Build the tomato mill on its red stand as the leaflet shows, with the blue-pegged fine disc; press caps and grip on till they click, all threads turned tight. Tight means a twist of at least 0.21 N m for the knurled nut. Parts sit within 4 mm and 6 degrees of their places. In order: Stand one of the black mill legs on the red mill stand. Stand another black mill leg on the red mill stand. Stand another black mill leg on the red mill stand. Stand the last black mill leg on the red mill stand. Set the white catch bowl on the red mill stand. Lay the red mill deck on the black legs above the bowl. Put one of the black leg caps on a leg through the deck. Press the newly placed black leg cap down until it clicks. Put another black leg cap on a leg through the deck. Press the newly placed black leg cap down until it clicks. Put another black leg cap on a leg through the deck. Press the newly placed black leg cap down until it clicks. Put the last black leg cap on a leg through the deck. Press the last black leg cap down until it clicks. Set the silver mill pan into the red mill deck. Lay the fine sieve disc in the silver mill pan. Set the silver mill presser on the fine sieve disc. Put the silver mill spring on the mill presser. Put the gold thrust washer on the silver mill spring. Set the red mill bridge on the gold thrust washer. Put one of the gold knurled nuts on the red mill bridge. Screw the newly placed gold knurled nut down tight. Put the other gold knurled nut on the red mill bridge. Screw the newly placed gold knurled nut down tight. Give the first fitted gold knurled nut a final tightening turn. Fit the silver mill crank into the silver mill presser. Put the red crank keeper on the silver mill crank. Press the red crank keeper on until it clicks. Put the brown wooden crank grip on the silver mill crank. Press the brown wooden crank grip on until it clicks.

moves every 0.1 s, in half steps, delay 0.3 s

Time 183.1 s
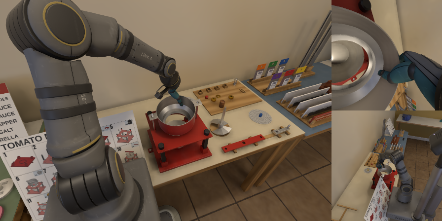C543 R513610376558579479468545584000t522541602i515547603m504545604e457517312

R497498501
R497506501
R499510502
R499512502
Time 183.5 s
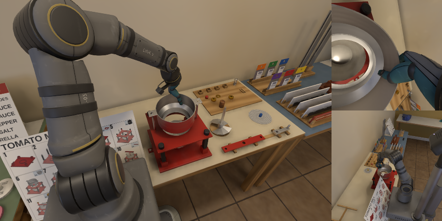C543 R513609376555579475466549580000t522541602i515547603m504545604e457518314

R500512500
R500514500
R500514500
R499516502
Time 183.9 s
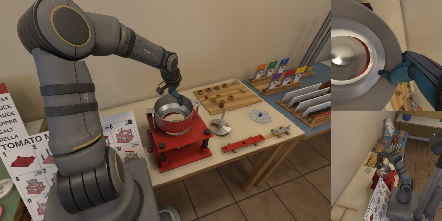C543 R513610376555579474466550580000t523541602i515546603m504545604e457519316

R499520502
R499522502
R499526502
R502528501
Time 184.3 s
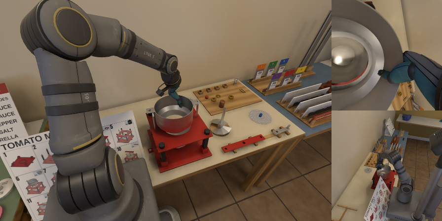C543 R513612376555579474466550579000t522541602i515546603m504544604e457519317

R500530500
R502518501
hold
hold
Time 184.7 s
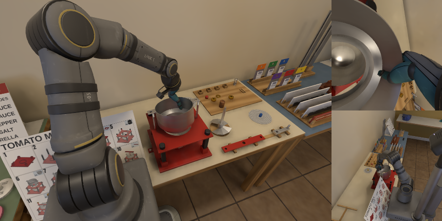C543 R513615376555579473466550579000t522540602i515546603m504544604e458521318

hold
R501502498
R501492498
R501484498e495496490
R501478498e495494490
R500480500e494494492
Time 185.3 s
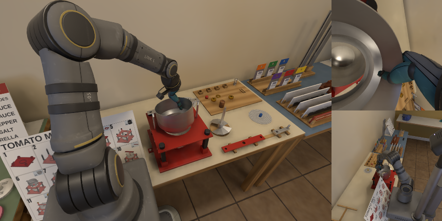C543 R513616376555579474466550579000t522540603i515546603m504544604e458521318

R500486500e498496495
hold
hold
hold
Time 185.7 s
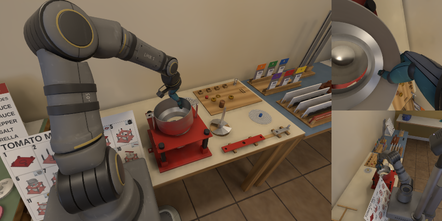C543 R513613376555579473466550579000t522541602i515546603m504544604e457520317

hold
R504496499500506500500
R509496499500514500500
R512498496500520500500
R515498494499522502500
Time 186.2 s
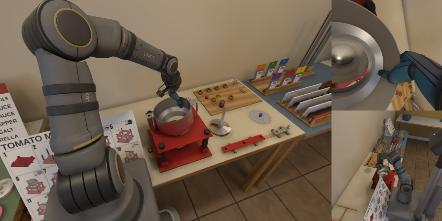C543 R513613376555579474466550580000t523541602i515546603m504544604e457520317

R515498494499522502500
R515498494499524502500
R513498494500524500500
R510498495500522500500
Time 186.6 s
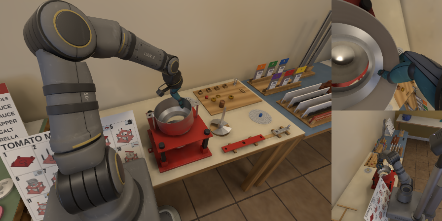C543 R515612375552579468475550583000t523541602i515546603m504544604e456521318

R508496496
hold
R502498501497504501500
hold
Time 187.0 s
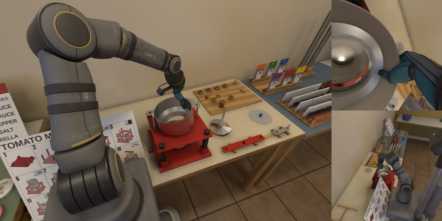C543 R517612373548580463485549586000t523541602i515546603m504544604e455522320

hold
hold
R502502501501500504500
R504506499503500510500
